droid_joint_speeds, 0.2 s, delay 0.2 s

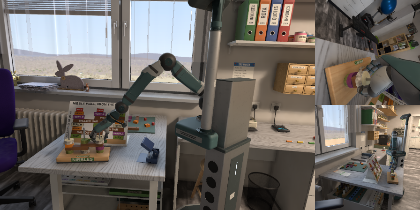R joints -56 42 100 -4 -33, 419 518 863, 36 -5 -93, 14 99 0, 39, tips 15 19 124, 24 73 125, 6 73 125. Torso joints 613. Base. Camera -622 975 1341, 74 -63 -23, -64 -77 4

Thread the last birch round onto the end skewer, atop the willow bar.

[0.00, -0.05, 0.01, 0.03, 0.00, 0.43, -0.001, -0.034, 0.001, 0.001, 0.039, 0.001, 0.000, 0.039, 0.001, 0.000, 0.000, 0.000, 0.00]
